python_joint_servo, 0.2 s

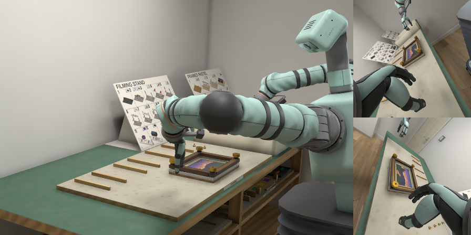R joints 77 103 -69 123 124 -48 -6, 455 -289 133, 0 0 -100, 64 77 0, 44, tips 13 11 105, 20 68 105, 5 68 105. L joints 86 95 -77 121 129 -51 -17, 454 241 127, 0 0 -100, -42 91 0, 44, tips 13 -11 104, 20 -67 105, 6 -67 106. Torso joints 175. Base. Camera -227 1447 560, 49 -85 -20, -86 -50 4
right.servo_j([1.349, 1.804, -1.206, 2.138, 2.156, -0.838, -0.097])
right.gripper.move(0.044)
right.move_thumb(0.013, 0.011, 0.105)
right.move_index(0.020, 0.068, 0.105)
right.move_middle(0.005, 0.068, 0.105)
left.servo_j([1.508, 1.666, -1.346, 2.109, 2.259, -0.892, -0.291])
left.gripper.move(0.044)
left.move_thumb(0.013, -0.011, 0.104)
left.move_index(0.020, -0.067, 0.105)
left.move_middle(0.006, -0.067, 0.106)
torso.move(0.175)
base.move(0.000, 0.000, 0.000)

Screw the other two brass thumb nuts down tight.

right.servo_j([1.349, 1.802, -1.207, 2.136, 2.154, -0.839, -0.096])
left.servo_j([1.488, 1.773, -1.354, 2.135, 2.185, -0.835, -0.166])
left.move_thumb(0.013, -0.010, 0.104)
